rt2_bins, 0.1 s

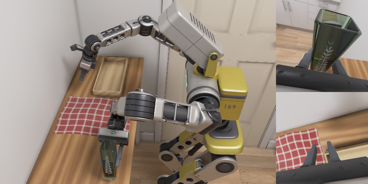R 617 -138 127, 36 0 -93, 1 -100 0, 30. L 385 344 105, 4 88 -47, 100 -5 0, 50. Base. Camera 213 934 952, 9 -76 -64, -99 -11 0

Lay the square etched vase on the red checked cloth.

0 136 128 124 128 124 128 186 128 128 129 128 128 128 162 128 128 128
